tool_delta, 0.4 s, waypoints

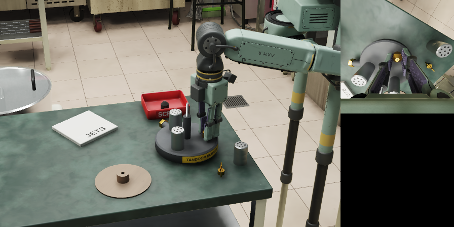R 97 748 1243, 0 100 0, 62 0 -78, 22. Base. Camera 803, 0 49 87, 100 0 0

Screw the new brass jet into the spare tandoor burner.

R499501500500500500490
